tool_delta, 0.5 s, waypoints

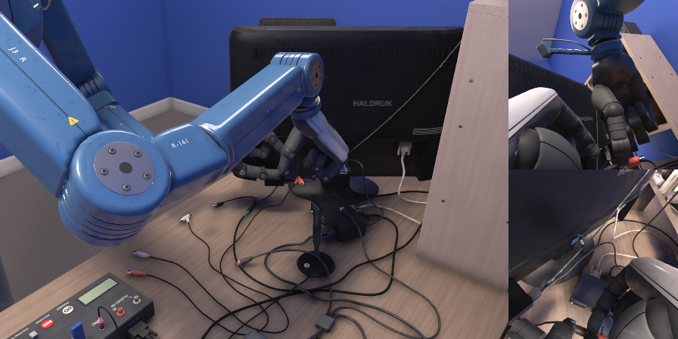R 100 526 904, -35 94 5, 90 32 29, 0, tips 25 50 155, 28 74 155, 9 65 88, -14 62 79, -32 60 72. L 55 500 931, 86 51 2, -49 84 -24, 10, tips 21 -45 177, 22 -91 179, 9 -62 105, -14 -57 94, -30 -55 85. Camera 659, 0 48 88, 100 0 0

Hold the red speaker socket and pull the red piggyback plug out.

R500500500t502508496i501492495m500500500r499500499l501500500 L509501529499499504499t500500499i500500500m499500499r500500500l500500500
